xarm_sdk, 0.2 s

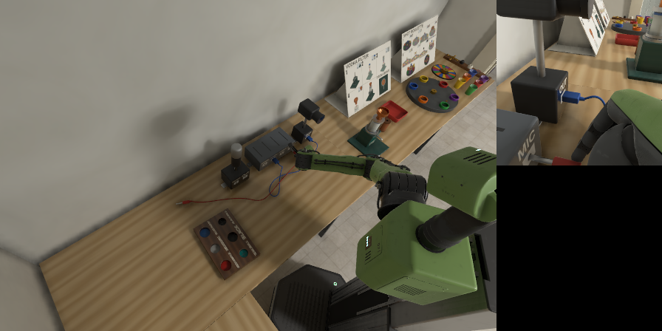R 354 -538 50, 38 -32 -87, -62 -79 3, 2, tips 15 35 124, 16 59 126, 7 45 64, -11 42 57. Base. Camera 420 342 1130, 11 -56 -82, -96 -28 6
arm.set_servo_cartesian([353.5, -537.8, 49.6, 178.2, -29.7, -37.2])
arm.set_gripper_position(14)
arm.move_thumb(15.1, 35.3, 123.8)
arm.move_index(15.9, 58.9, 125.6)
arm.move_middle(6.6, 44.8, 64.5)
arm.move_ring(-10.5, 42.0, 57.3)
base.move(0.0, 0.0, 0.0)

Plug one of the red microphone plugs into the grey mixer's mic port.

arm.set_servo_cartesian([356.1, -539.9, 49.7, 178.1, -29.7, -37.2])
arm.set_gripper_position(0)
arm.move_thumb(16.0, 41.5, 121.9)
arm.move_index(16.8, 52.6, 123.7)
arm.move_middle(6.6, 44.8, 64.6)
arm.move_ring(-10.5, 42.0, 57.4)
